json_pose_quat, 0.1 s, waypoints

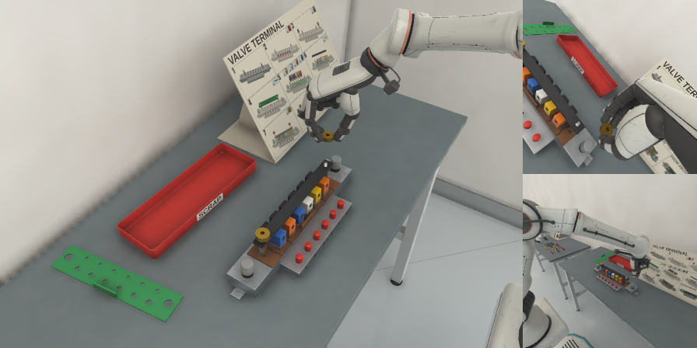R 645 -227 958, -1 0 -100, 96 29 -1, 21, tips 21 43 176, 34 84 178, 9 86 178, -14 58 83, -31 58 75. Base. Camera 310 626 1695, 37 -62 -69, -86 -51 -1
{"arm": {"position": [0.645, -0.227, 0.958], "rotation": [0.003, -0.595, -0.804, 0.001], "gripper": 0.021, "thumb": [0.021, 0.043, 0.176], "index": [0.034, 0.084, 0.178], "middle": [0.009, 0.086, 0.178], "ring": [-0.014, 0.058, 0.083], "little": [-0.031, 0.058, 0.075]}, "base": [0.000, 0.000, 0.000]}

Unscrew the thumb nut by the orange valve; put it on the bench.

{"arm": {"position": [0.668, -0.272, 0.954], "rotation": [-0.002, -0.653, -0.757, 0.001], "gripper": 0.006, "thumb": [0.022, 0.055, 0.174], "index": [0.033, 0.079, 0.176], "middle": [0.008, 0.082, 0.176], "ring": [-0.014, 0.059, 0.081], "little": [-0.031, 0.059, 0.073]}, "base": [0.000, 0.000, 0.001]}
